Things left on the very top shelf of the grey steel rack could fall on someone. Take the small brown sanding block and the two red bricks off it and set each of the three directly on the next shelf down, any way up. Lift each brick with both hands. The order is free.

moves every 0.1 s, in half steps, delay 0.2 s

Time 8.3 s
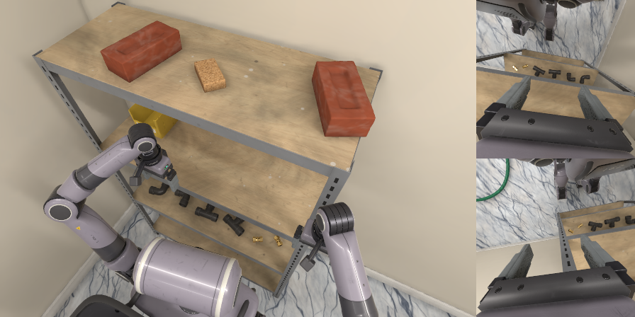C554 R553693310499600500411499545094e565672248 L442692366500600501410500544094e384671338

hold
R500496500 L500496500
R500486500e500486500 L500486500e500486500
R500472500e500470500 L500472500e500470500
R500458500e500458500 L500458500e500458500
R500448500e496454503 L500448500e504454500
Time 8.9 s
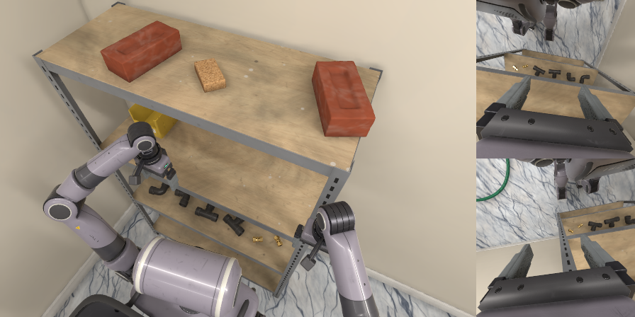C554 R553690310499600500411499545094e565671248 L442690366500600501410500544094e385670338

R500448500e496454503 L500448500e504454500
R500454500e499456502 L500456500e503456499
R500456500e499458502 L500456500e500456500
R500456500e500456500 L500456500e500456500
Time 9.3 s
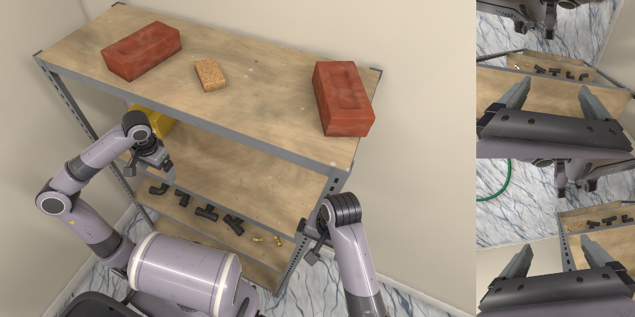C554 R553680310499600500411499545094e564661248 L442679366500600501410500544094e385661338

R500458500e500456500 L500456500e500456500
R500458500e500456500 L500458500e500456500
R500456500e500456500 L500456500e500456500
R500456500e500456500 L500456500e500456500
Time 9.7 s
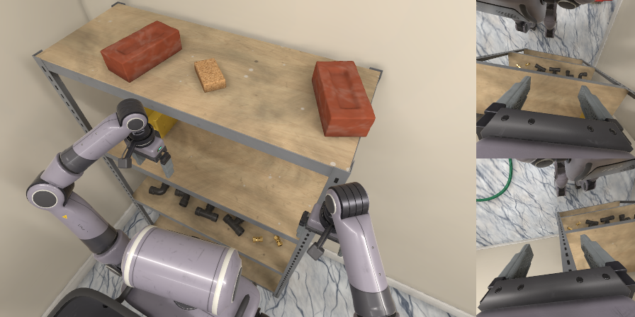C554 R553671310499600500411499545094e564652248 L442670366500600501410500544094e385652337

R500458500e500458500 L500458500e500458500
R500462500e503460499 L500462500e497460501
R500472500e506462497 L500472500e492462503
R500486500e505476496 L500486500e493476501
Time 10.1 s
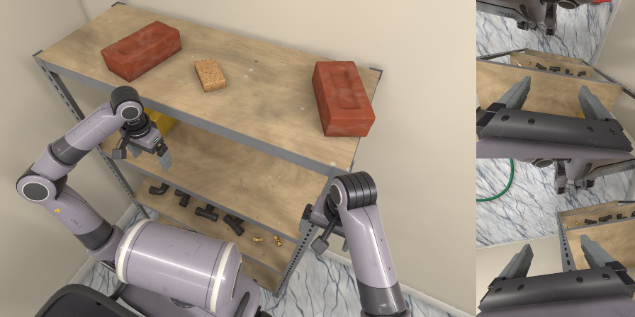C554 R553662310499600500411499545094e564643248 L442661366500600501410500544094e385643337

hold
hold
hold
hold
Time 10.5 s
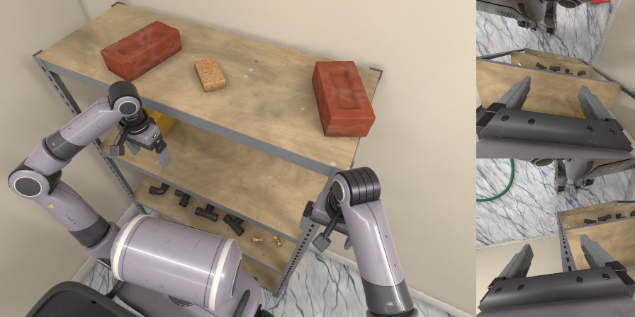C554 R553660310499600500411499545094e565638248 L442659366500600501410500544094e384638338

R505504496505500496500 L497502501506502497500
R509510491513498493500e519516476 L495506504515502492500e471516503
R516520481524496488500e532532451 L490512506529504483500e446532504
R525526474535496484500 L486514509542506476500e427544493
R531530466541496481500 L484514510551508472500e415554481
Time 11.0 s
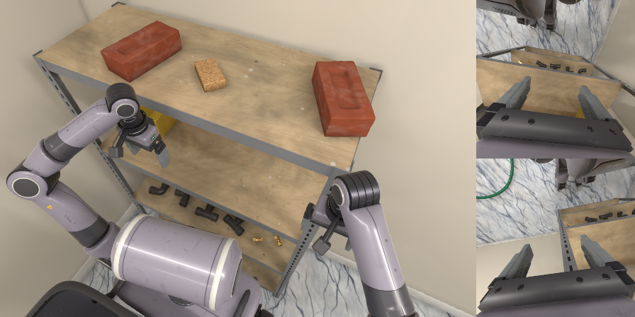C554 R553661309502600504411500545094e566640245 L441659367503600506411500545094e382639338

R535532464546494481460 L484510510551510470500e417562477
R533532467548492482460 L488508510551516470500e421572486
R531530471546490481460 L493506510550520469500
R525522474543486482460 L495502509549522471500
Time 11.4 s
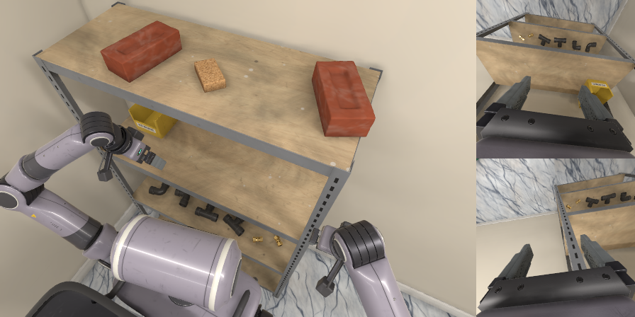C554 R559667303513594532409499541094e575653229 L438662369522590537413501550094e365650335

R519518481541482483460 L496498507548524473500
R515512488539478482460 L500494504550526474500
R511506492537474481481 L503492504550530474500
R505500498535472480500 L504492502546532477500
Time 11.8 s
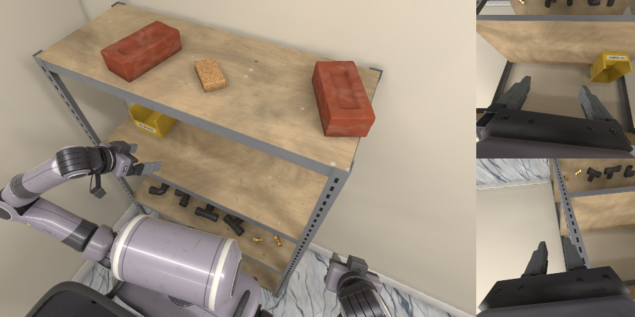C554 R565672298520576562405499531019e587678221 L437662370547565560422498563094e352669337

R501496503535470480500 L504492500544534480500
R498494504533468479500 L505490498545536483500
R498494504532466478500 L506490497546538486500
R498494504530466477500 L505492494545540487500
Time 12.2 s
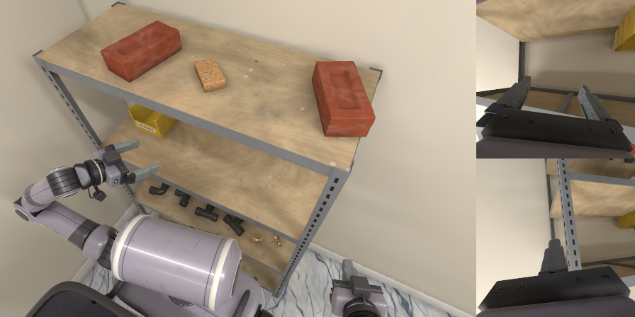C554 R566672297514554583401507512000e595700227 L437661371570533563437486576094e348693347

R496494503529466475500 L506492492547540488500
R496494503527468474500 L506490492547540488500e543596525
R495494502528468472500 L506486492547538488500e543578518
R495496502526468471500 L507476495548534491500e537552519
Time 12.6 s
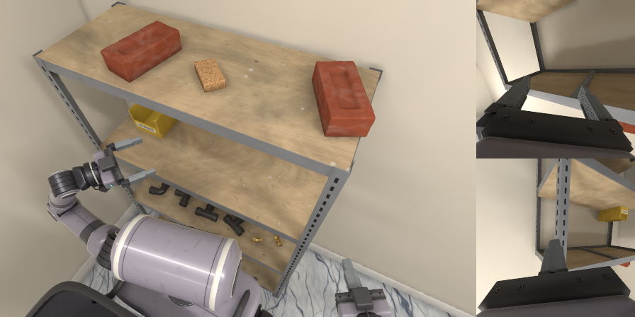C554 R565671298499532595403524491000e597718239 L438659369588506548457464583094e356718357

R495496502526468468500 L511464497551530493500
R495494502526468468500 L514452498553524494500
R494492503526470466500 L516442499555520495500
R494486508526474466500 L519432503558516496500
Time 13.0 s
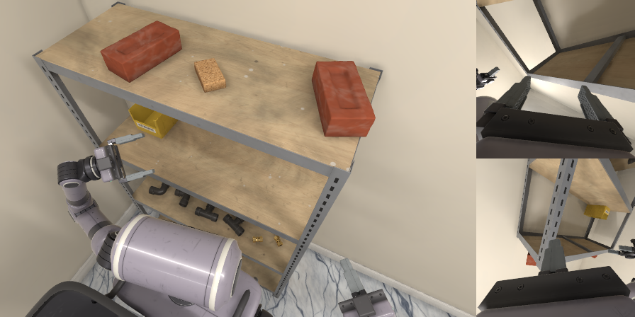C554 R564670298481515597415547476000e596730251 L440654368597488523474438575094e363729361

R495478513527476465500 L522424505561512496500
R499468520526480464500 L525424508560506497500
R501460525524484463500 L527426509556502500500e502418522
R500452530521488464500e516466508 L528432512550494503500e507420517
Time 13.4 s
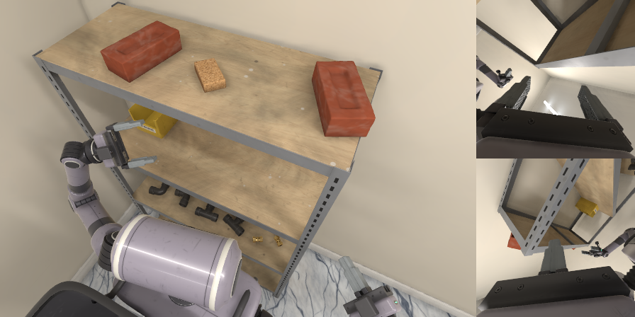C554 R563666299464503593434570472000e594735261 L444640369598480504480414547094e365719367

R500448534518490465500 L527440517545488505500
R500444538519494463500 L533444519541482508500
R502436544519498458500 L539444525540474514500
R502428548519502456500 L543444529541468521500
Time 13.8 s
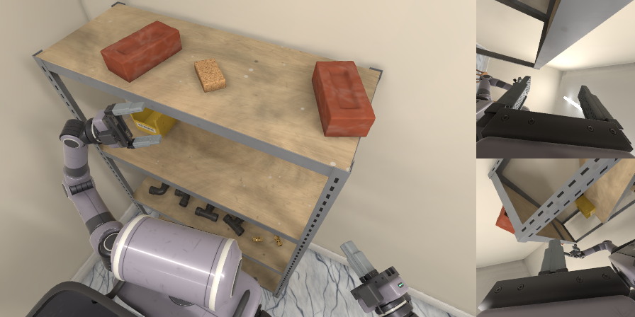C554 R562657305454499589458588479000e597729263 L449626371598481499481402512094e368703372

R503424551517504455500e517410507 L545442530540462527500
R502424553515508454500e510408523 L545446535538458531500
R501424555513514453500 L543454538535458532500
R500424556511516452500 L541466539533458535500
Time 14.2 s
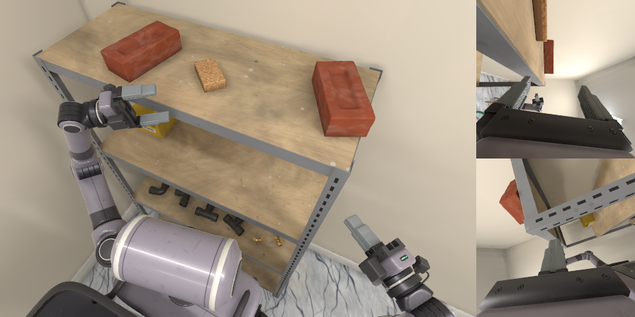C554 R563643315454502589488599491000e601713264 L458614377599493516496402481094e380685378

R500424556509518453500 L538476540532456539500
R500424556504520453500 L535488541530454543500
R500426556503522452500 L532502542526454545500
R499432558498522452500 L530510543523456546500
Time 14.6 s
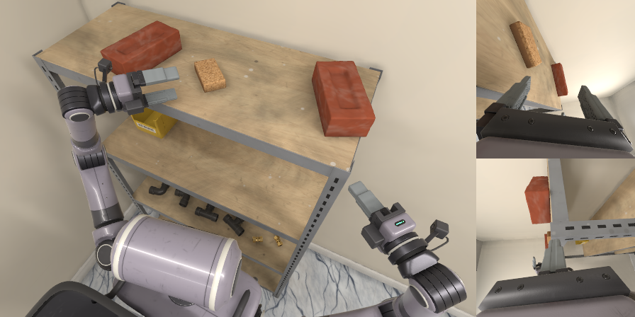C554 R563627327465509593522598498000e600692272 L467606385589510545530413461094e392666376

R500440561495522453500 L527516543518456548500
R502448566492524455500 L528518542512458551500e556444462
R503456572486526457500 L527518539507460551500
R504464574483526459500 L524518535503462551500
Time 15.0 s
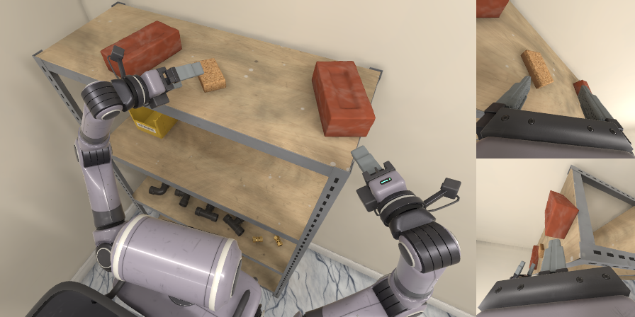C554 R563613339485519597553584492000e592672281 L473608393564527572568436464094e402653369

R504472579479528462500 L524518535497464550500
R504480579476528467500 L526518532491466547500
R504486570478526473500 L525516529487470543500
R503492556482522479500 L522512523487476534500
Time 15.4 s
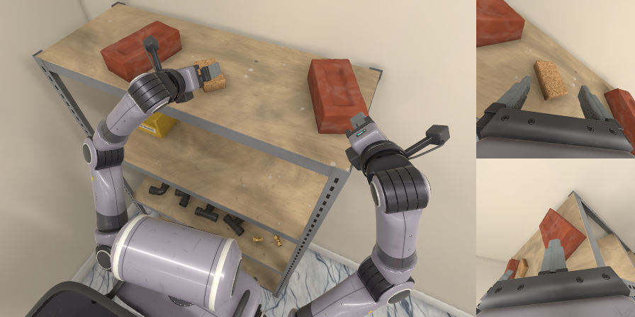C554 R564605355510531595572563472000e578656287 L479612401529543586593467485094e417643360

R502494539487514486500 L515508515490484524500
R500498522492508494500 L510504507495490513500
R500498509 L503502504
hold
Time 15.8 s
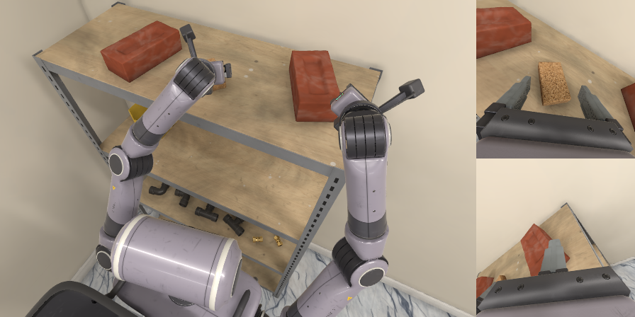C554 R565603367529541587575546453000e563646292 L484615406501555584600492504094e438640349

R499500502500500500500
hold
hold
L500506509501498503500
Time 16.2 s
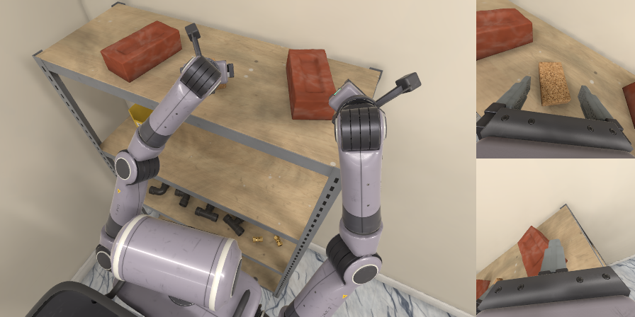C554 R565602368531541586575545451000e561645293 L484615407498555584600494506094e441640348

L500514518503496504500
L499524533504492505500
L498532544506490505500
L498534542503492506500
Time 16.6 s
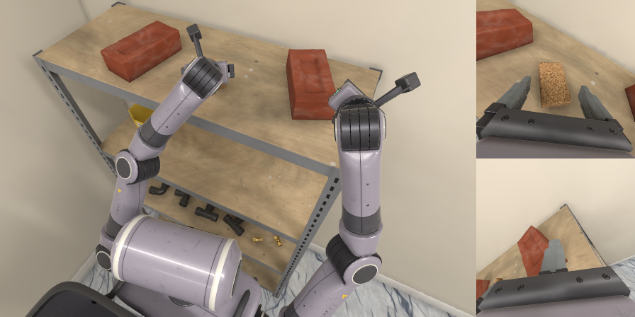C554 R565602368531541586575545451000e561645293 L484616408496554584600496508094e441641349

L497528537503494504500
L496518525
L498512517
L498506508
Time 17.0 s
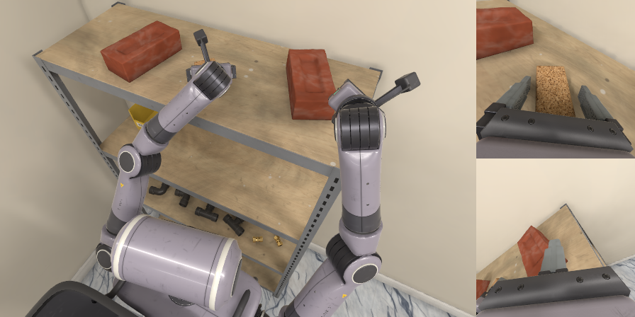C554 R565602368531541586575545451000e561645293 L483623417489551585599499513094e440644355

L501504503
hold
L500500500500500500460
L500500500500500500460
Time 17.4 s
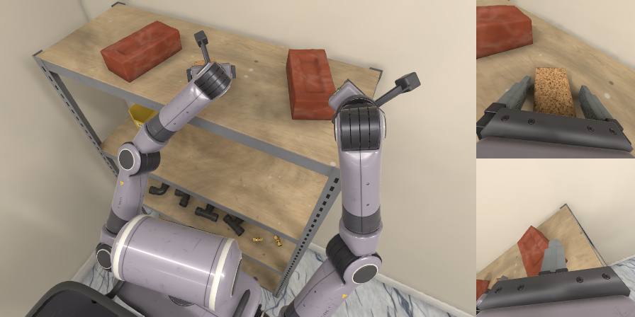C554 R565602368531541586575545451000e561645293 L483624419489551585599499514094e439645357

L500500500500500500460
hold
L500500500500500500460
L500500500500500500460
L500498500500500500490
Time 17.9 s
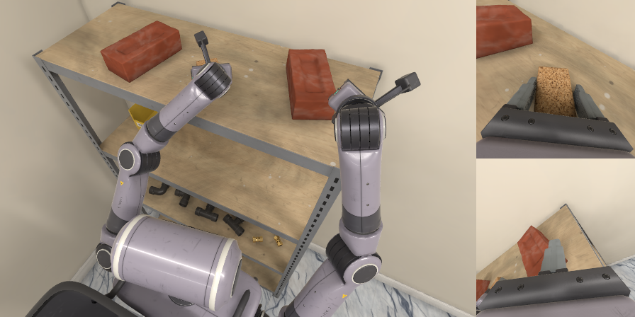C554 R565602368531541586575545451000e561645293 L483624419489551585599499514066e439645357

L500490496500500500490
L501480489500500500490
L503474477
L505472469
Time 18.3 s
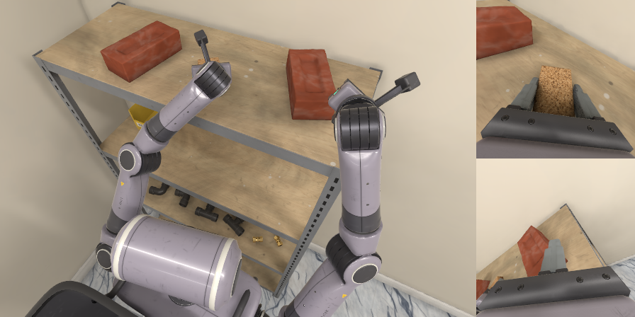C554 R565602368531541586575545451000e561645293 L483623419489551585599499514066e439645356

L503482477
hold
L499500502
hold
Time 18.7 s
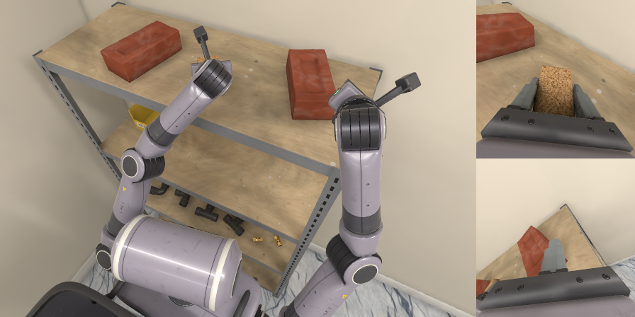C554 R565602368531541586575545451000e561645293 L484619414489551585599499514066e443643351

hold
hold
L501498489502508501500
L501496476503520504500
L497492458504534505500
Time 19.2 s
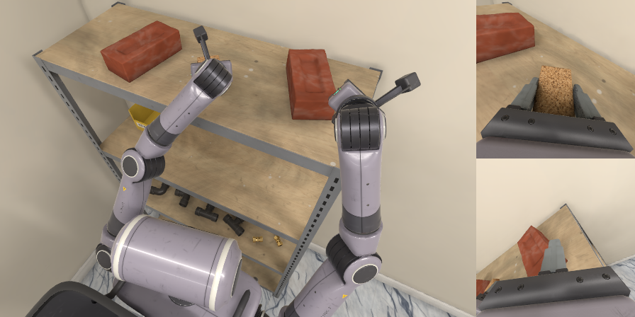C554 R565602368531541586575545451000e561645293 L484619414489551585599499514066e443643351

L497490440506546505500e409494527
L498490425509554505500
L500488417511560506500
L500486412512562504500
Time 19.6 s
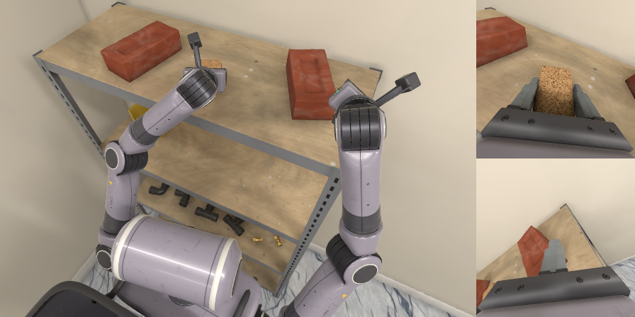C554 R565602368531541586575545451000e561645293 L484617406507547588600502492066e429642356

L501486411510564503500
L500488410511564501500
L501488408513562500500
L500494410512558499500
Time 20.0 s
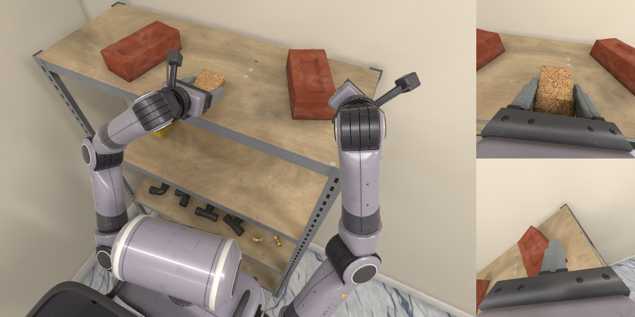C554 R565602368531541586575545451000e561645293 L484614388543540581587507451066e414644361

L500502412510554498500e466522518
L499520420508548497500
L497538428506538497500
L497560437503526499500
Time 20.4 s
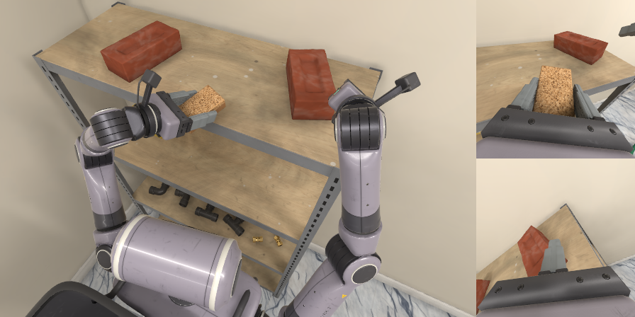C554 R565602368531541586575545451000e561645293 L483613369572533561560513421066e405648365

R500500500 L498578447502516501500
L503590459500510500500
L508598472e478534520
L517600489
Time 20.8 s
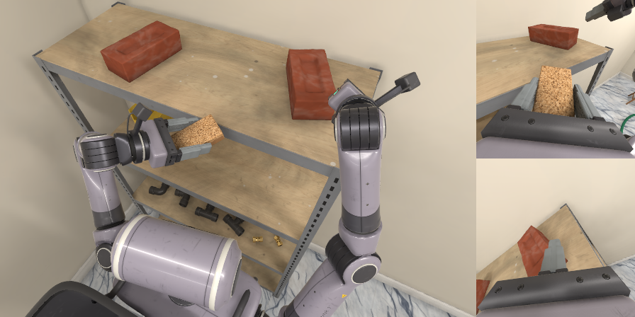C554 R565602368531541586575545451000e561645293 L482625355584530546544515411066e400655370

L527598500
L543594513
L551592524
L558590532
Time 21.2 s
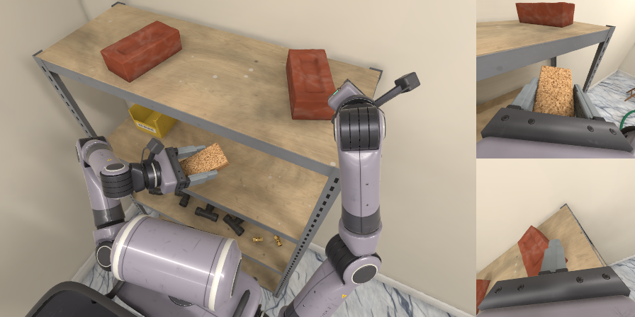C554 R565602368531541586575545451000e561645293 L485645352585529545542515410066e397662375

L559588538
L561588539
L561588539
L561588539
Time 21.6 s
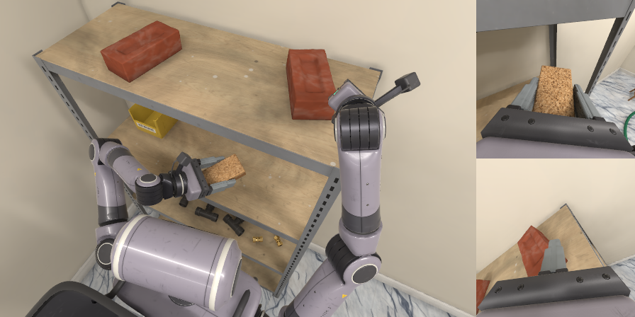C554 R565602368531541586575545451000e561645293 L497664358584530544542515410066e402671381

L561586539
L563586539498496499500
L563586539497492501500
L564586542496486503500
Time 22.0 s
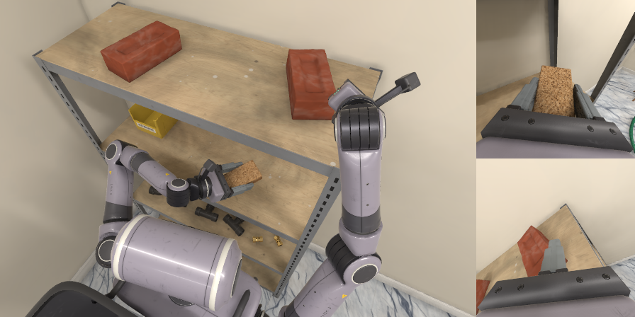C554 R565602368531541586575545451000e561645293 L510682367584530544542515410066e409682386

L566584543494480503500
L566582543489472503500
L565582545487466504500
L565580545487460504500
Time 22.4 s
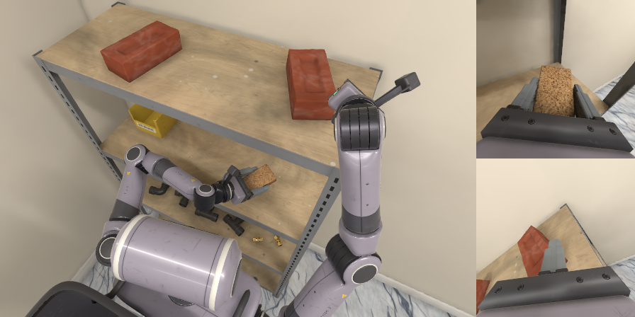C554 R565602368531541586575545451000e561645293 L524700375580533551550512414066e422692388

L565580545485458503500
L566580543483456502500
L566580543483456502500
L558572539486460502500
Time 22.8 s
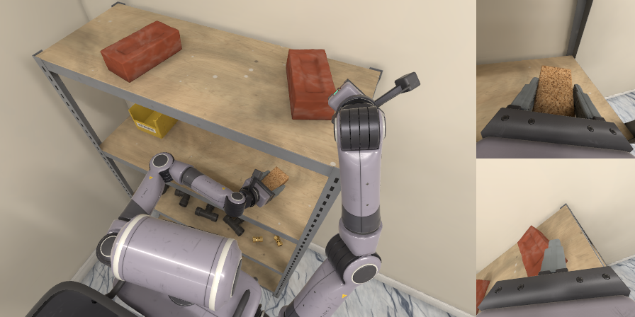C554 R565602368531541586575545451000e561645293 L538717384563541566570506429066e441699384

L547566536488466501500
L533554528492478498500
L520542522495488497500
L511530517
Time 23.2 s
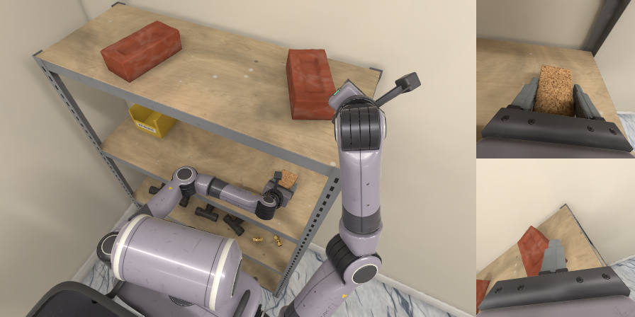C554 R565602368531541586575545451000e561645293 L550733392542550576587501451066e459707375

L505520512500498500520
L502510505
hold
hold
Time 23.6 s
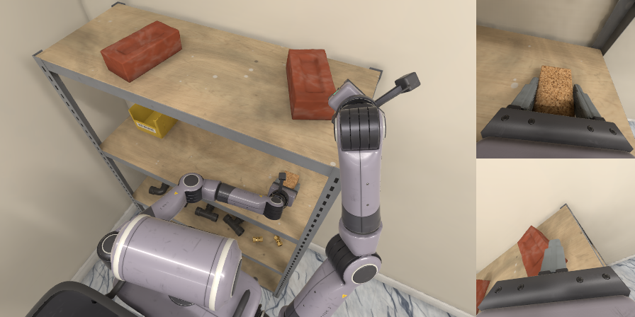C554 R565602368531541586575545451000e561645293 L553740396539551577590499456066e462710372

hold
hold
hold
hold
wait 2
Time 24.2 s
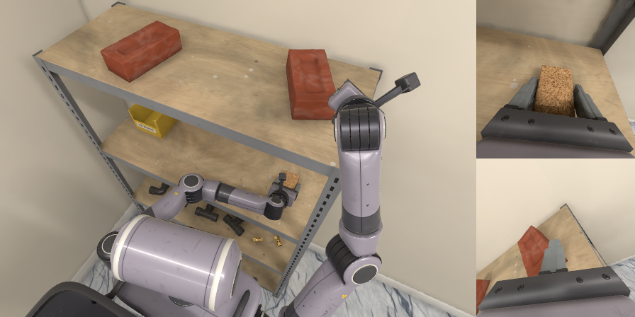C554 R565602368531541586575545451000e561645293 L553741396539551577590499456085e462710371

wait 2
R491502513
R478504529
R460508551
R448512565
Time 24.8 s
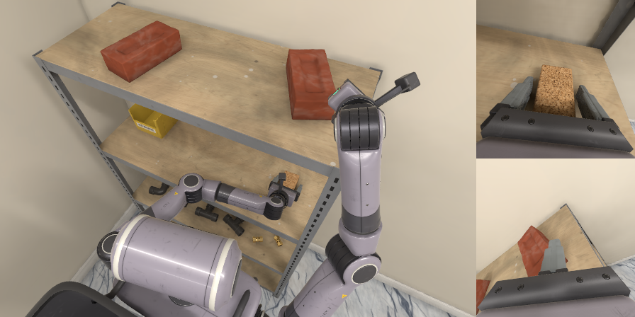C554 R565602368531541586575545452000e560645293 L553741396539551577590499456086e462710372

R443514574
R448514570501502498500
R468518553
R486522536500500500500
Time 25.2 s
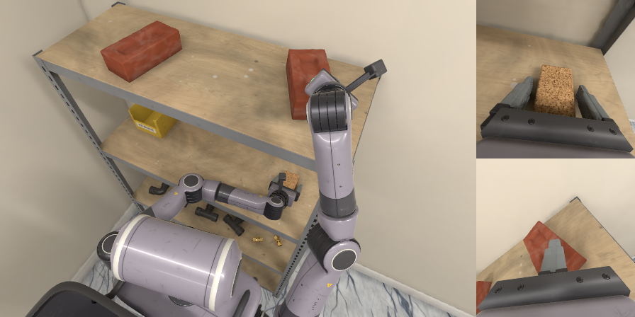C554 R555604381530542586575545451000e550644300 L553741396539551577590499456086e462710372

R503524520496500503500
R504522509
R504524509495500502500 L502502501
hold
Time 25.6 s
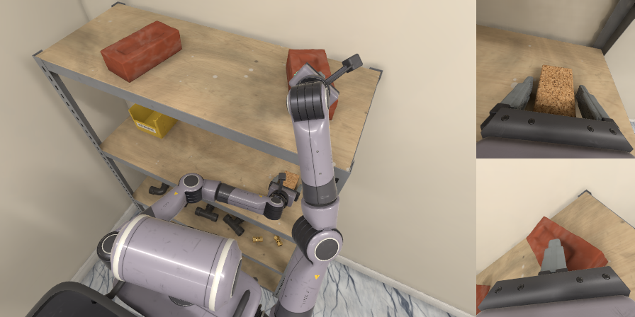C554 R550608389531541586575545451000e544645303 L553741396539551577590499456086e462710372

hold
hold
R490526506491498504500
R475528501488498505500
R453526487
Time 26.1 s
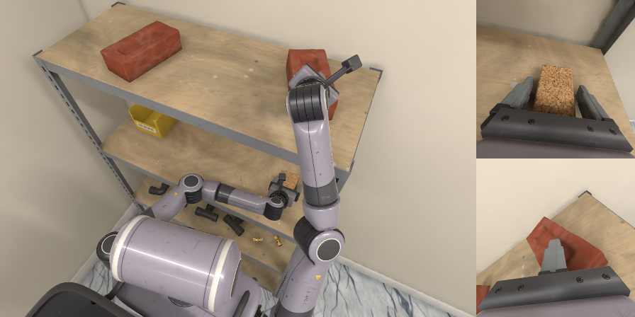C554 R550608389532540586575545451000e546646304 L553741396539551577590499456086e462711371

R430526470489496503500
R421524461
R426524459
R426522457
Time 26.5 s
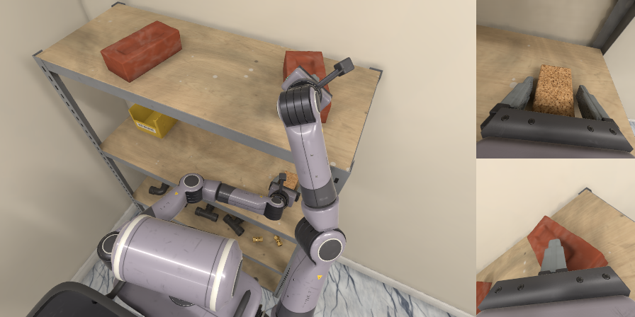C554 R545608385532540586575544451000e546645303 L553741396539551577590499455086e462710372

R425522454489496503500e494490490
R423520453e488490489
R428520456e484490492
R441520462
